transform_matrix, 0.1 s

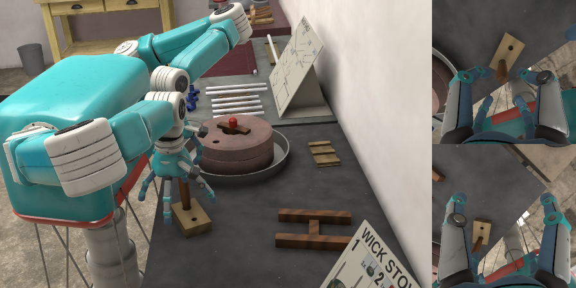R 293 -178 186, -1 0 -100, -100 -5 1, 126, tips 0 -79 120, 78 0 120, 0 79 120, -78 0 120. L 249 0 171, 0 -1 -100, 32 -95 1, 62, tips 0 37 123, 37 0 123, 0 -38 123, -37 0 123. Base. Camera 607 -1012 785, -22 85 -47, 97 21 -8
right matrix: 0.045 -0.999 -0.006 0.293 -0.999 -0.045 0.001 -0.178 -0.001 0.006 -1.000 0.186; gripper: 0.126; thumb: 0.000 -0.079 0.120; index: 0.078 0.000 0.120; middle: 0.000 0.079 0.120; ring: -0.078 0.000 0.120
left matrix: 0.947 0.322 -0.004 0.249 0.322 -0.947 -0.014 0.000 -0.009 0.012 -1.000 0.171; gripper: 0.062; thumb: 0.000 0.037 0.123; index: 0.037 0.000 0.123; middle: 0.000 -0.038 0.123; ring: -0.037 0.000 0.123
base: 0.000 0.000 0.000

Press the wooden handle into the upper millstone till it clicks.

right middle: 0.000 0.079 0.119
left matrix: 0.947 0.322 -0.004 0.250 0.322 -0.947 -0.014 0.002 -0.009 0.012 -1.000 0.166; gripper: 0.055; thumb: 0.000 0.032 0.123; index: 0.033 0.000 0.123; middle: 0.000 -0.033 0.123; ring: -0.032 0.000 0.123
